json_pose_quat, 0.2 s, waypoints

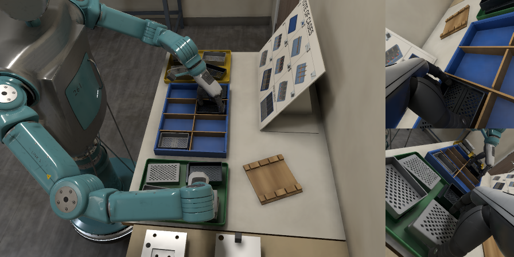R 556 -331 53, 0 0 -100, -5 100 0, 51, tips 15 2 125, 15 93 125, 6 44 74. L 563 45 32, 0 0 -100, -88 48 0, 42, tips 17 -4 124, 19 -88 126, 5 -35 75. Base. Camera 647 -716 826, -13 63 -76, 99 11 -8
{"right": {"position": [0.556, -0.331, 0.053], "rotation": [0.000, 0.026, -1.000, 0.000], "gripper": 0.051, "thumb": [0.015, 0.002, 0.125], "index": [0.015, 0.093, 0.125], "middle": [0.006, 0.044, 0.074]}, "left": {"position": [0.563, 0.045, 0.032], "rotation": [0.001, -0.511, 0.860, 0.002], "gripper": 0.042, "thumb": [0.017, -0.004, 0.124], "index": [0.019, -0.088, 0.126], "middle": [0.005, -0.035, 0.075]}, "base": [0.000, 0.000, 0.000]}

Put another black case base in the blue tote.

{"right": {"position": [0.556, -0.330, 0.052], "gripper": 0.052, "thumb": [0.016, 0.002, 0.125], "index": [0.015, 0.092, 0.125]}, "left": {"position": [0.563, 0.045, 0.027], "rotation": [-0.001, -0.511, 0.860, -0.004], "gripper": 0.051, "thumb": [0.017, 0.001, 0.124], "index": [0.020, -0.093, 0.126]}}
